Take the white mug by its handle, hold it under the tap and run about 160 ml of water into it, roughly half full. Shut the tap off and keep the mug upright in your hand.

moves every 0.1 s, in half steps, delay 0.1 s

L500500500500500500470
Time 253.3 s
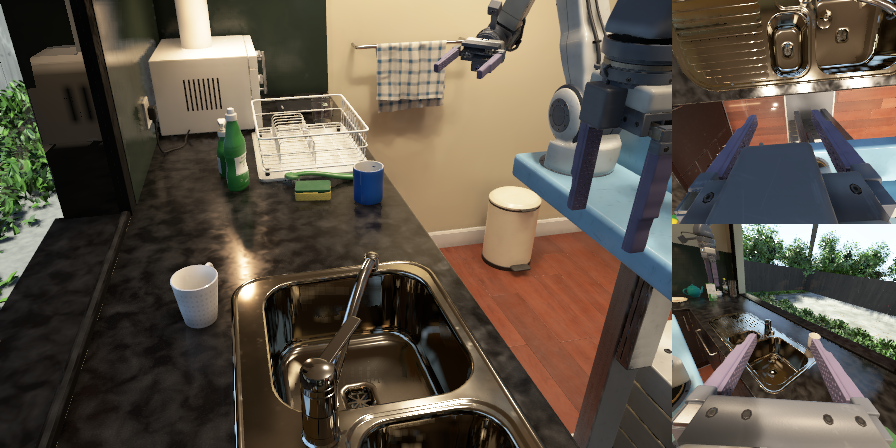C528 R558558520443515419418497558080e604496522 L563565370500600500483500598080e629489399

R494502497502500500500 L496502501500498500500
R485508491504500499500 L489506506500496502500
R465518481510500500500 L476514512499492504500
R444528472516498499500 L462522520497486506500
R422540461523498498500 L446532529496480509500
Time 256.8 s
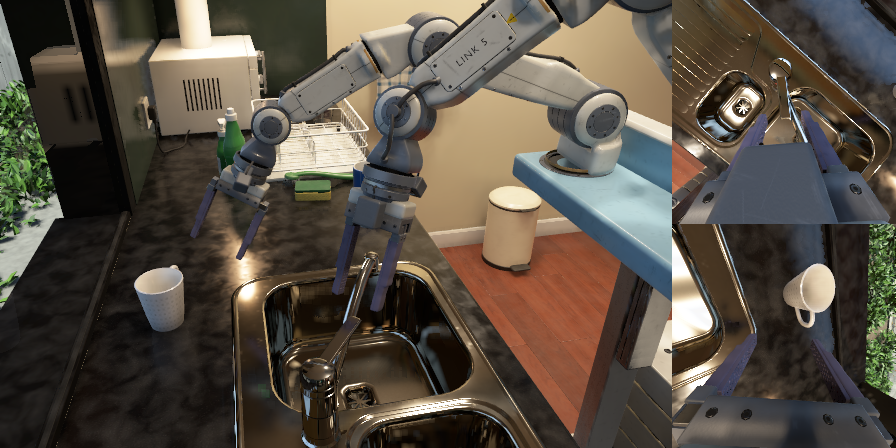C528 R440623464454588490412456517080e536538479 L502607399474593474418493557050e577506406

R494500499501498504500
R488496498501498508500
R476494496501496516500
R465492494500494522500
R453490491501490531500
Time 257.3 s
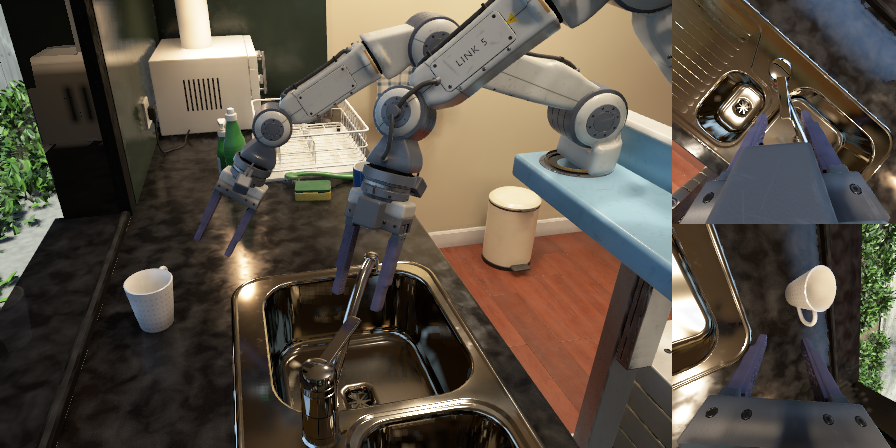C528 R438623464449586489414451516050e536538479 L502607399475593474418493557050e577506406

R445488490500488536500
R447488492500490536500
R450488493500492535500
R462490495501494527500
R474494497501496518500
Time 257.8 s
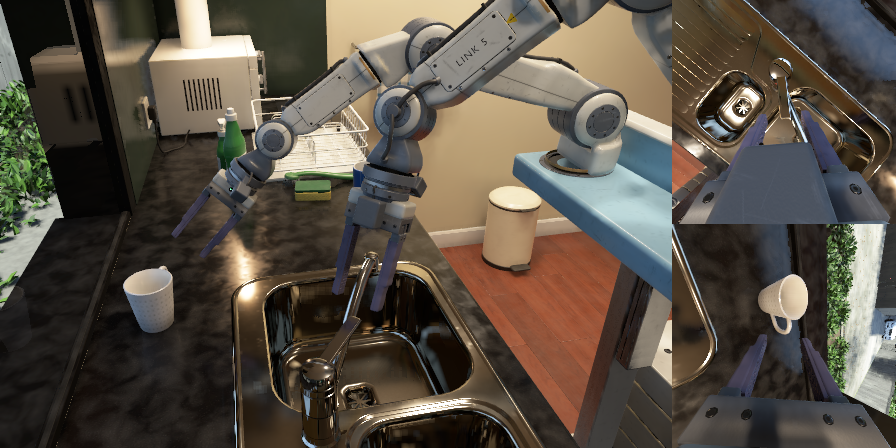C528 R427620462432571485427432510050e535540479 L502607399475593474418493557050e577506406

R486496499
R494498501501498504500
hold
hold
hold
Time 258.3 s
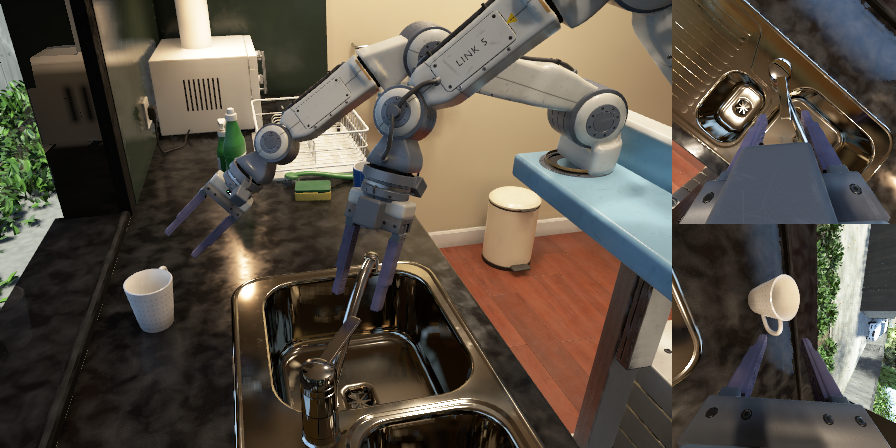C528 R425620462428567484431428508050e535541480 L502607399475593474418493557050e577506406

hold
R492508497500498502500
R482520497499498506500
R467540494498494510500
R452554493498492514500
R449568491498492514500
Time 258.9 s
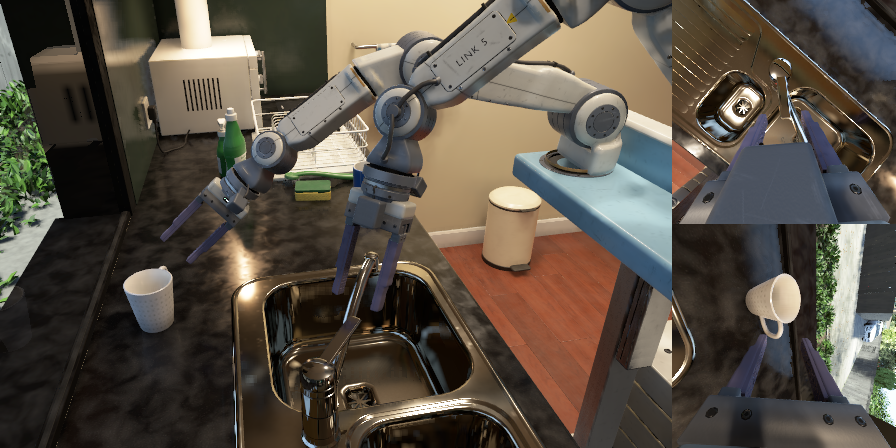C528 R422624461426565482433426508050e533545480 L502607399474593474418493557050e577506406

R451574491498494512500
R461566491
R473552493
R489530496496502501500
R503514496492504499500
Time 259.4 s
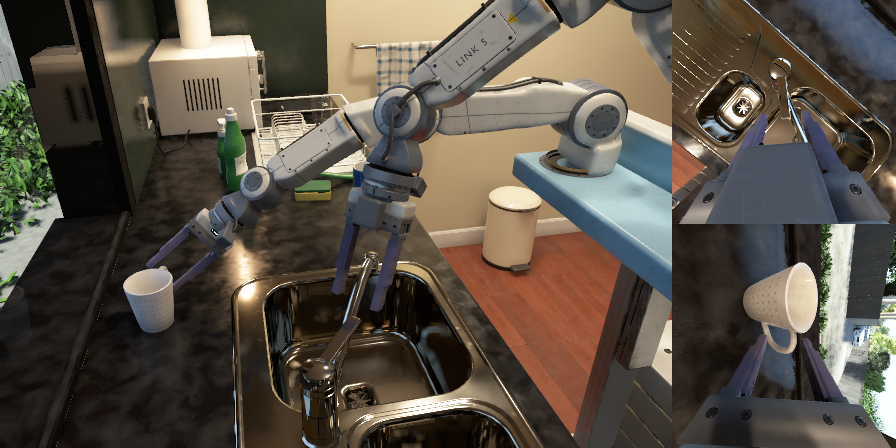C528 R413638459423560479438422507050e529569480 L502607399474593474418493557050e577506406

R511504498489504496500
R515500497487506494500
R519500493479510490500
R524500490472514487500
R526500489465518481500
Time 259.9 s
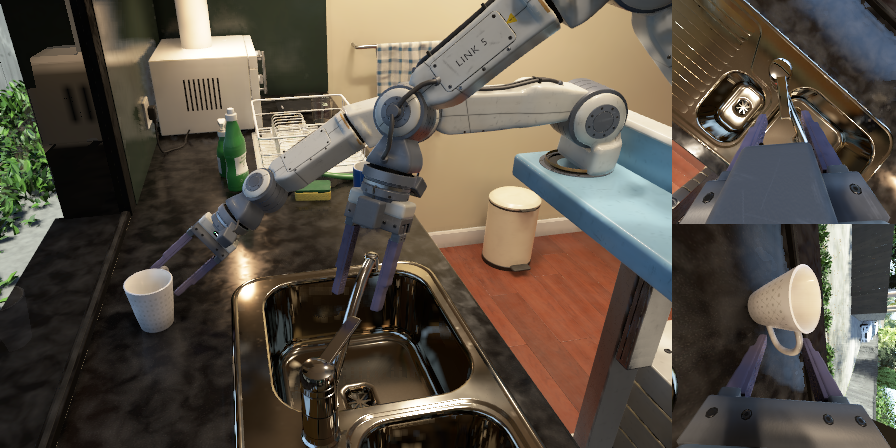C528 R416638459424561477435426517050e529567480 L502607399475593474418493557050e577506406

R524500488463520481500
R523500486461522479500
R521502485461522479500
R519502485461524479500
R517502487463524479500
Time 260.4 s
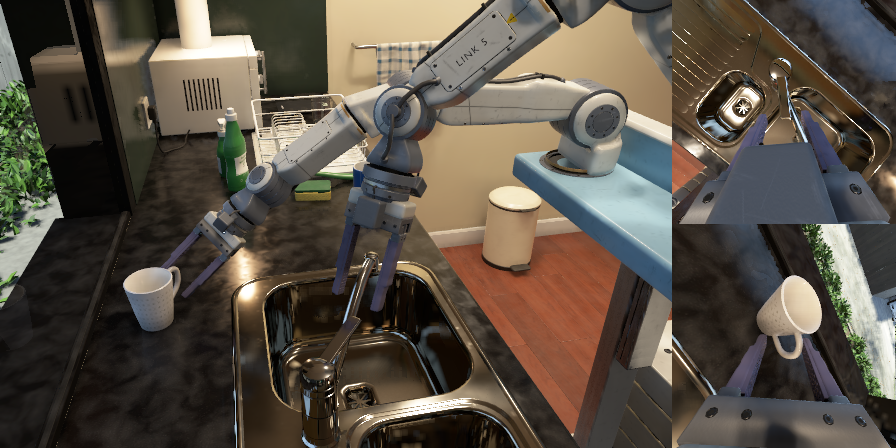C528 R420638456429564471431444545050e529562481 L502607399475593474418493557050e577506406

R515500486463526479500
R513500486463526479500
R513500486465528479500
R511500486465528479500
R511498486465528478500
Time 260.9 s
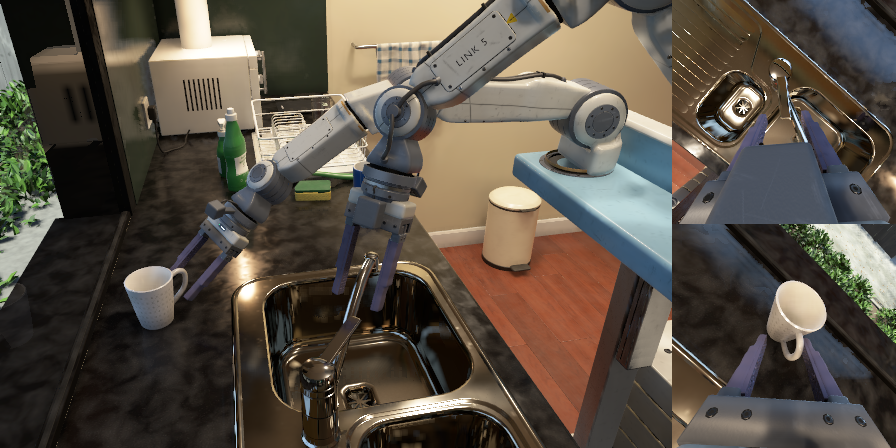C528 R423638453433566467435469570050e530560481 L502607399475593474418493557050e577506406

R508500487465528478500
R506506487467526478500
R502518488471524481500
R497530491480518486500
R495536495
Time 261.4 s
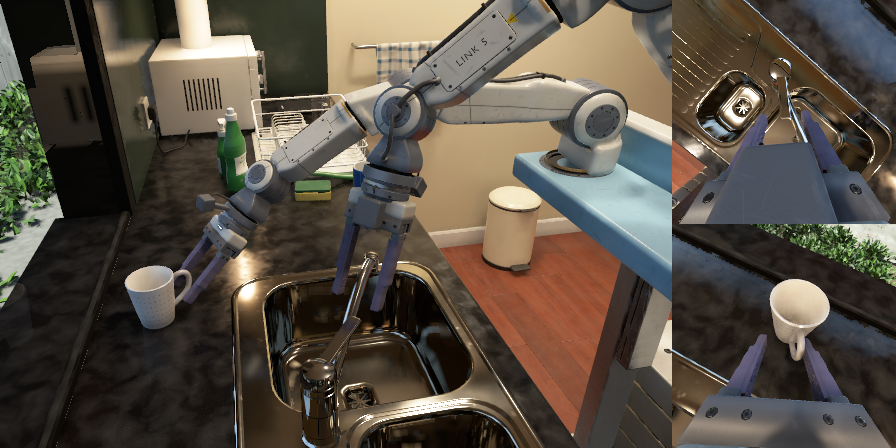C528 R425640451437568464447496585050e530561481 L502607399474593474418493557050e577506406

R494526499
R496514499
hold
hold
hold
